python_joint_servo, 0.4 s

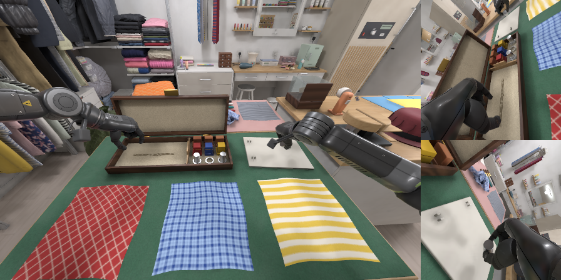R joints 82 58 -65 107 40 -78 31, 595 -337 886, 17 -38 -91, 98 14 12, 11, tips 15 29 124, 15 66 125, 7 45 64, -10 42 58, -22 42 52. L joints -30 136 29 96 -39 33 136, 569 259 927, 15 10 -98, -57 82 -1, 26, tips 15 -19 124, 15 -75 125, 6 -43 74, -10 -40 66, -21 -39 59. Torso joints 179. Base. Head -3 30. Camera 170 -5 1270, 77 -4 -64, -5 -100 1
right.servo_j([1.427, 1.019, -1.141, 1.870, 0.702, -1.360, 0.549])
right.gripper.move(0.011)
right.move_thumb(0.015, 0.029, 0.124)
right.move_index(0.015, 0.066, 0.125)
right.move_middle(0.007, 0.045, 0.064)
right.move_ring(-0.010, 0.042, 0.058)
right.move_little(-0.022, 0.042, 0.052)
left.servo_j([-0.532, 2.365, 0.502, 1.674, -0.676, 0.567, 2.371])
left.gripper.move(0.026)
left.move_thumb(0.015, -0.019, 0.124)
left.move_index(0.015, -0.075, 0.125)
left.move_middle(0.006, -0.043, 0.074)
left.move_ring(-0.010, -0.040, 0.066)
left.move_little(-0.021, -0.039, 0.059)
torso.move(0.179)
base.move(0.000, 0.000, 0.000)
head.move(-0.051, 0.524)

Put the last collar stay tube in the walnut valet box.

right.servo_j([1.358, 1.159, -1.045, 1.883, 0.952, -1.048, 0.436])
right.gripper.move(0.000)
right.move_thumb(0.015, 0.034, 0.122)
right.move_index(0.016, 0.061, 0.123)
right.move_ring(-0.010, 0.041, 0.058)
right.move_little(-0.021, 0.042, 0.052)
left.gripper.move(0.025)
left.move_ring(-0.010, -0.041, 0.066)
left.move_little(-0.021, -0.039, 0.060)
